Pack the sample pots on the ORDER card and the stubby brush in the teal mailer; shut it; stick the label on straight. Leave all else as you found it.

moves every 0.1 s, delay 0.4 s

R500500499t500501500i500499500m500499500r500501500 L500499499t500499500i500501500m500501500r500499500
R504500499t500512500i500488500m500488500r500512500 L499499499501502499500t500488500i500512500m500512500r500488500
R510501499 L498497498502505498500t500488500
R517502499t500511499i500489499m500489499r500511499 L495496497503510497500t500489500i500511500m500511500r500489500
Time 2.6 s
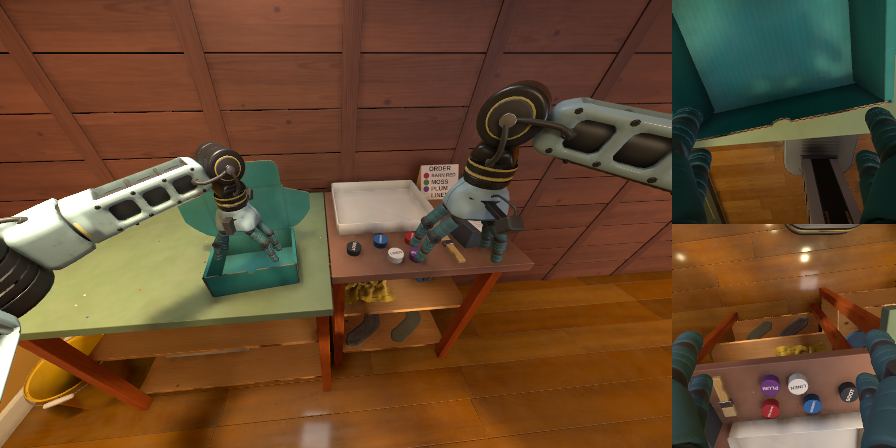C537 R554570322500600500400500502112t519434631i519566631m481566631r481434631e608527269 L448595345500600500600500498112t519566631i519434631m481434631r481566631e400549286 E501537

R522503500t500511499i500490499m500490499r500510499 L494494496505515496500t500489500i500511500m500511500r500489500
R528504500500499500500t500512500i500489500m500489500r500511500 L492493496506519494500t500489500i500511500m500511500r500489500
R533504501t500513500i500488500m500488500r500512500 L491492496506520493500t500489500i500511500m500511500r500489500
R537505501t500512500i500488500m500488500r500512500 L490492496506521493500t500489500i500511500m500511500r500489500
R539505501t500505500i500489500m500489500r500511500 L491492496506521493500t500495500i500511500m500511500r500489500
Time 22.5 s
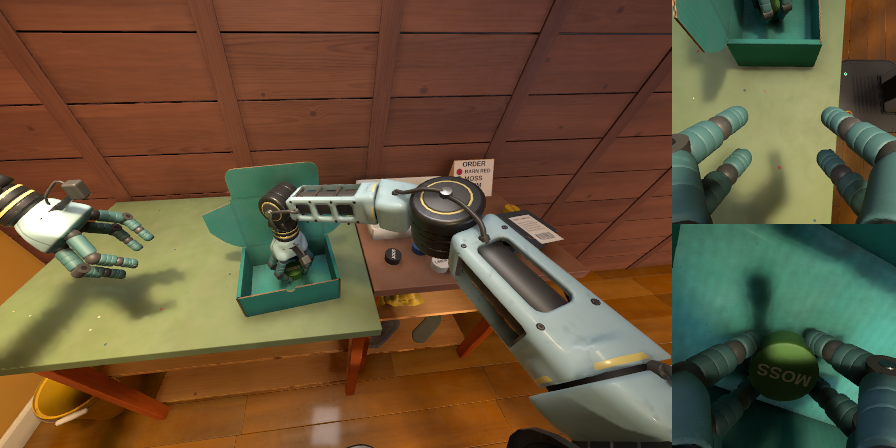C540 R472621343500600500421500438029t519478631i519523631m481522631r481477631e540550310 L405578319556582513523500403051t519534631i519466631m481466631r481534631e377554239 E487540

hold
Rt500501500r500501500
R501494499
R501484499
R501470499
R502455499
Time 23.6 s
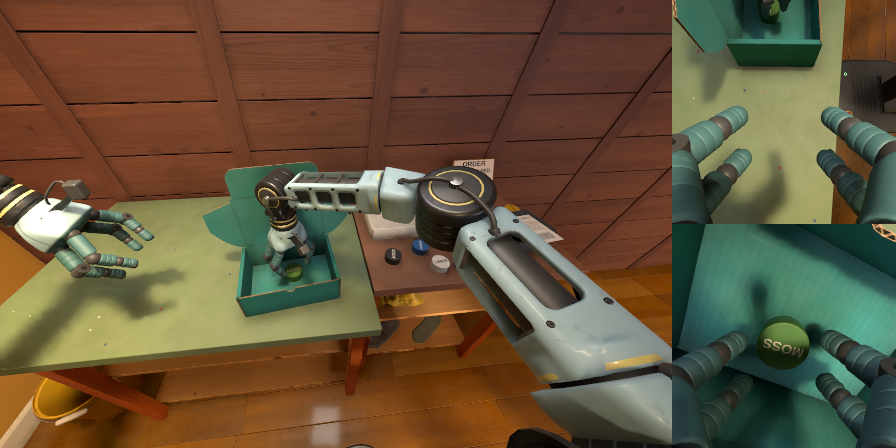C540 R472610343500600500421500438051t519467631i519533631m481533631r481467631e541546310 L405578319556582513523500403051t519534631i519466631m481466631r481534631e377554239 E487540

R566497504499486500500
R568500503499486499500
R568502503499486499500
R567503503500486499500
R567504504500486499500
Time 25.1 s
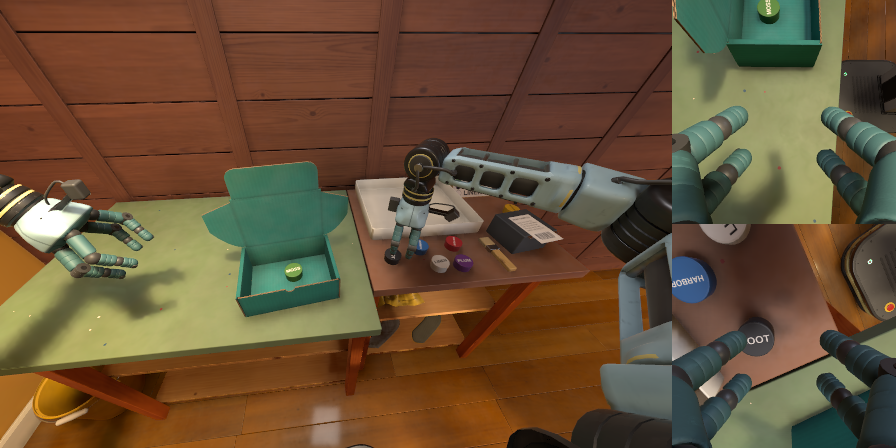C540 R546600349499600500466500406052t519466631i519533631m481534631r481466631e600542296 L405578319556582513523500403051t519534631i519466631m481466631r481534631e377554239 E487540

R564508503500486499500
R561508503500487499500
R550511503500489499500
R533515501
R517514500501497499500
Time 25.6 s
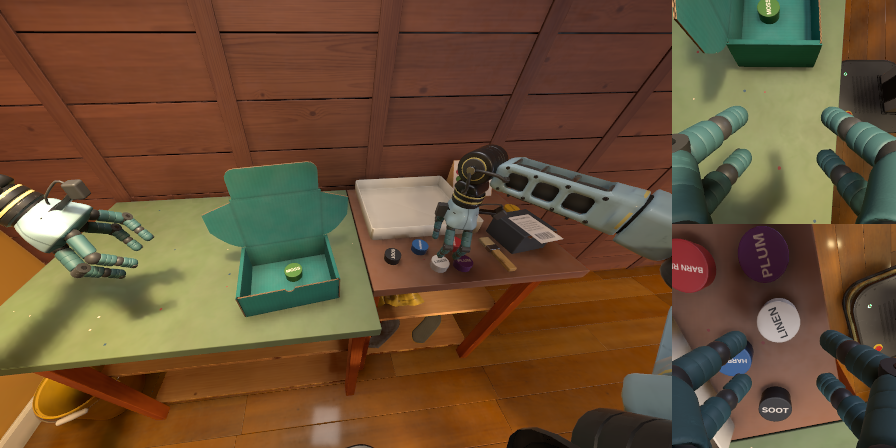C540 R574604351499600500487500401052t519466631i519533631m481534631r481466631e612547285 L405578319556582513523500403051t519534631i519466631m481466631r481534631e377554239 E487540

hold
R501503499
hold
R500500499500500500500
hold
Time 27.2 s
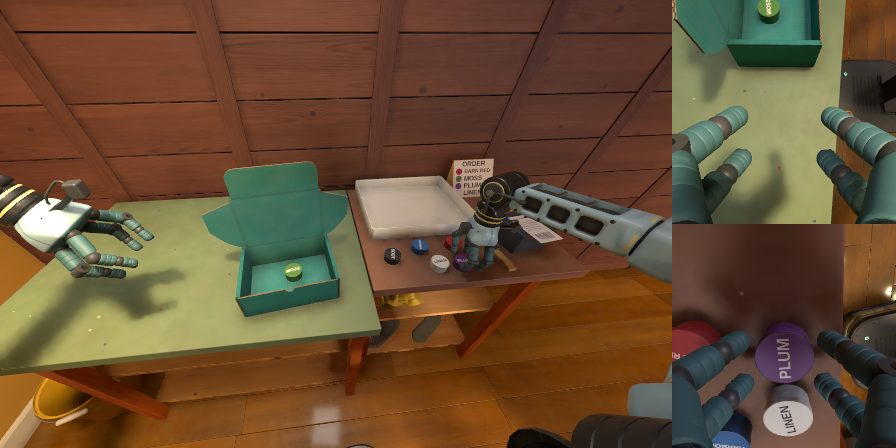C540 R591619352500600500499500400045t519469631i519531631m481531631r481469631e615553281 L405578319556582513523500403051t519534631i519466631m481466631r481534631e376554239 E487540

Rt500505500i500495500m500495500r500504500
Rt500499500i500498500m500499500r500504500
Rt500502499i500497499m500498499r500502499
Rt500506498i500491497m500491497r500508498
Rt500511497i500485495m500485495r500513496
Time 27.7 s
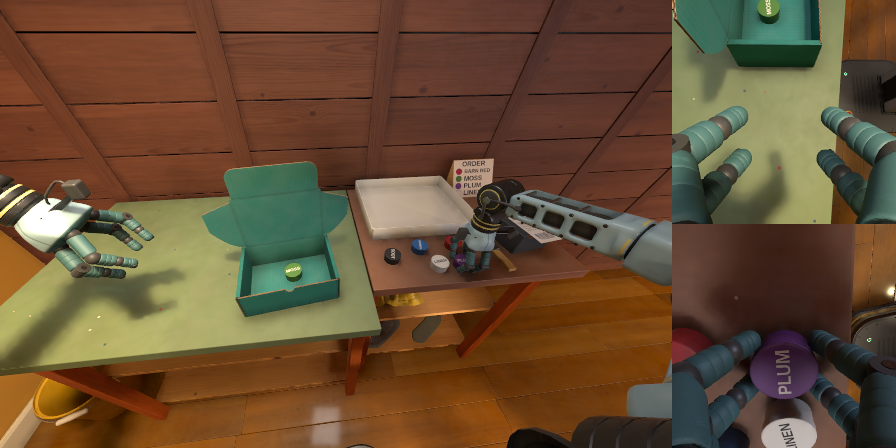C540 R591623352500600500499500400032t519476631i519524631m481524631r481475631e615553281 L405578319556582513523500403051t519534631i519466631m481466631r481534631e376554239 E487540

Rt500508498i500488497m500488497r500511497
R499499499m500490497
hold
hold
hold
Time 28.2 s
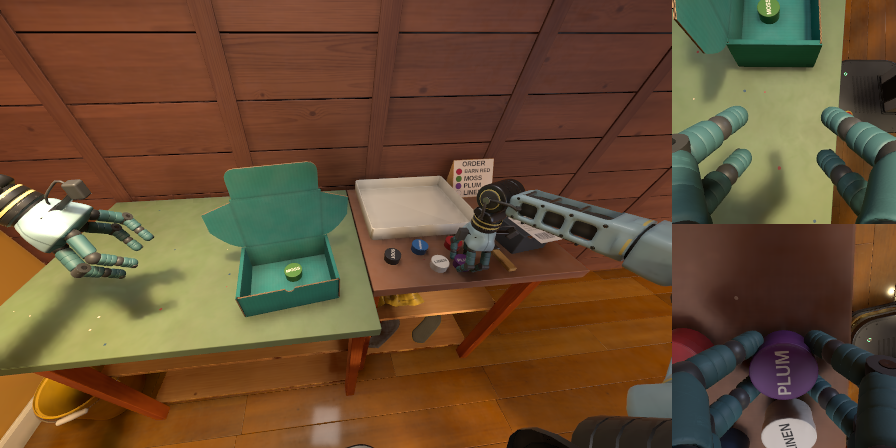C540 R591623352500600500499500400027t519478630i519522631m481522630r481477631e615553281 L405578319556582513523500403051t519534631i519466631m481466631r481534631e376554239 E487540

R500488499
R499476498500499500500e500492498
R493461497500496500500
R484454496500493500500
R470462493500487500500
R458475491500482500500t500508498i500487496m500487497r500513497
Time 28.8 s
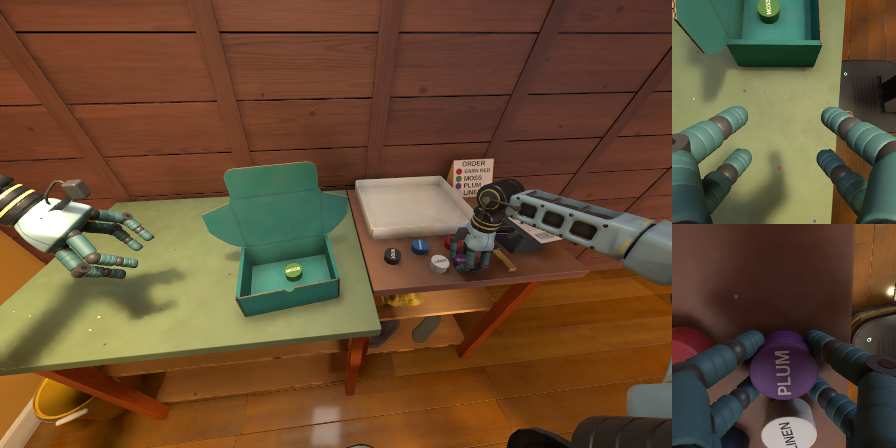C540 R590622352500600500499500400027t519479630i519522631m481522630r481477631e615553281 L405578319556582513523500403051t519534631i519466631m481466631r481534631e376554239 E487540

R450486490500478500500t500509498i500485495m500486496r500514496
R447490489500476500500t500510497i500484494m500485495r500515495
R447492489499476500500
R448492488499476500500
R448492489500477501500i500485495e482490520
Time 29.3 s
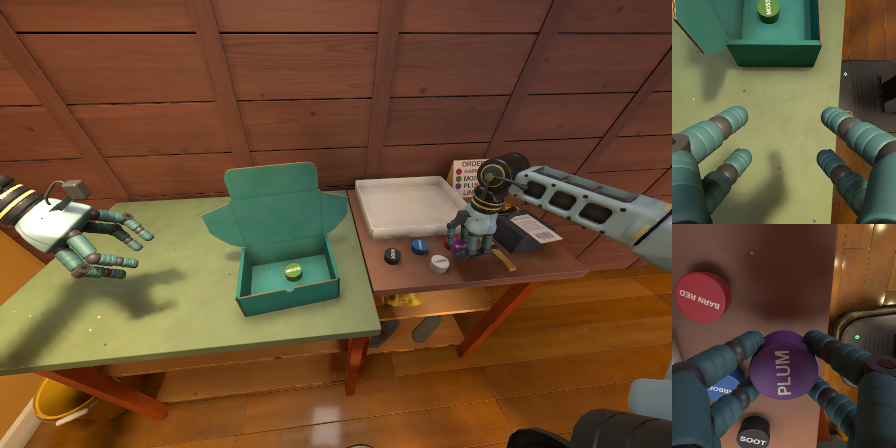C540 R582607351500600501513501401027t519479630i519521631m481522630r481478631e615549281 L405578319556582513523500403051t519534631i519466631m481466631r481534631e376554239 E487540

R448491489500477501500e480488520
R448491489500477501500e477487521
R448492488500476501500
R448492489500476501500
R448491489500476501500
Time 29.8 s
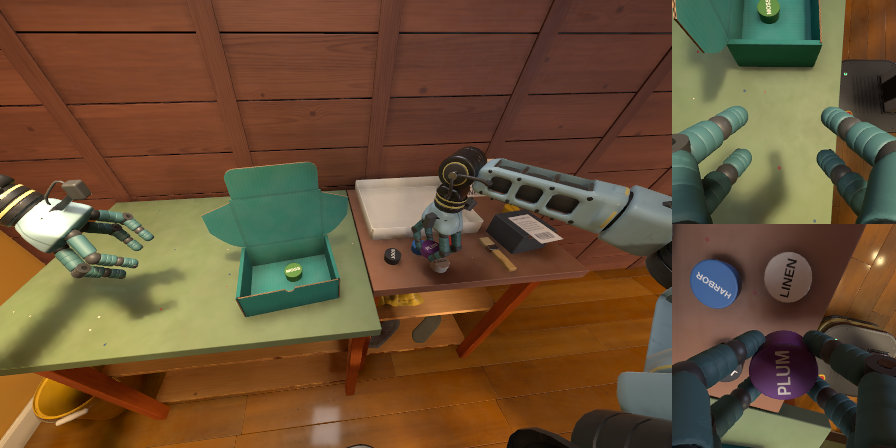C540 R556603346501600500550500414026t519479630i519521631m481521630r481478631e607545290 L405578319556582513523500403051t519534631i519466631m481466631r481534631e377554239 E487540

R448492489500477501500
R447492489500477501500
R448493489500477500500
R448494489500476500500
R448496488500476501500e459493516
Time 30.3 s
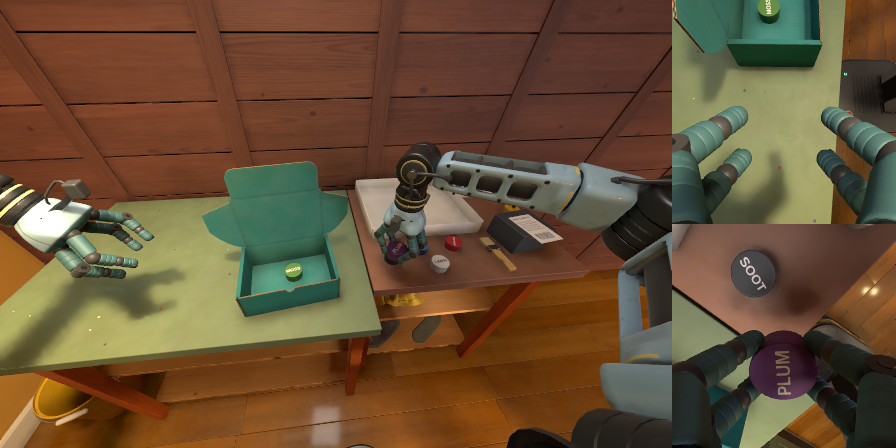C540 R536599342500600500575500434026t519479630i519521631m481521630r481478631e598541298 L405578319556582513523500403051t519534631i519466631m481466631r481534631e377554239 E487540

R448497489500477501500
R448498489500477501500
R448499489500477501500
R448499489500477501500
R448499489501477501500
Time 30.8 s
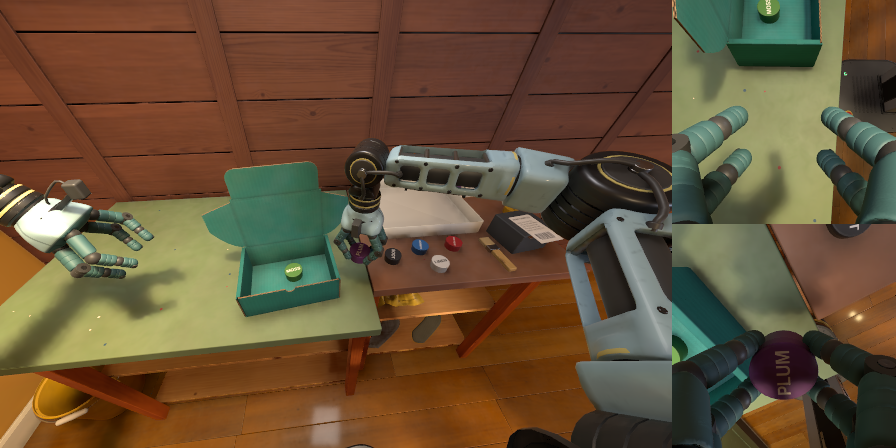C540 R512596337501600500594499465026t519479630i519521631m481521630r481478631e582538306 L405578319556582513523500403051t519534631i519466631m481466631r481534631e377554239 E487540

R450499489501477501500
R454501490501479501500
R466506493500484501500
R479511495500490501500
R492510498
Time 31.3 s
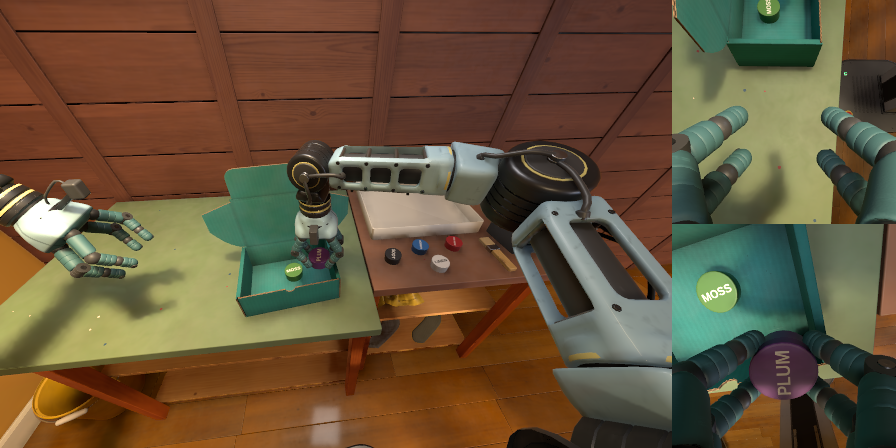C540 R489596333501600500600499500026t519479630i519521631m481521630r481478630e562538311 L405578319556582513523500403051t519534631i519466631m481466631r481534631e377554239 E487540

R498506499t499506498i501490497m501490497r501510497
Ri501490497m501490497r501510497
Ri501490497m501490497r501510497
Ri501490497m501490497r501510497
hold
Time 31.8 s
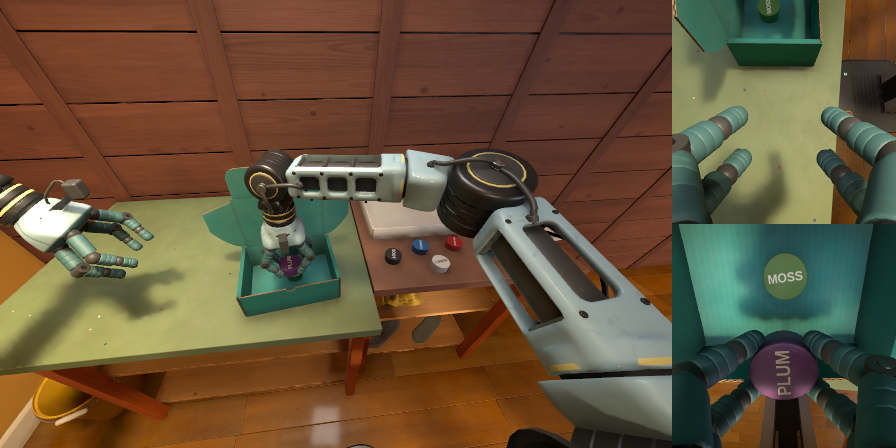C540 R475599330500600499597500522026t519479630i519521631m481521630r481478631e549540311 L405578319556582513523500403051t519534631i519466631m481466631r481534631e377554239 E487540

hold
R503499500
hold
hold
R502499499
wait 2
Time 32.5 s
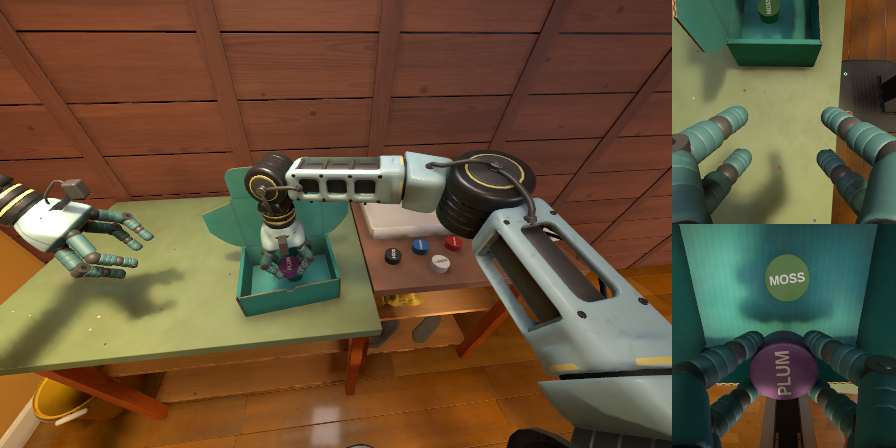C540 R475600330500600500597500522027t519479630i519521631m481521630r481478631e549541311 L405578319556582513523500403051t519534631i519466631m481466631r481534631e377554239 E487540

R502509499
R503519499
R503534499
R502542499
R501542499i501489497m501489497r501511497
R501535499t500506499i501491498m501491498r501509498
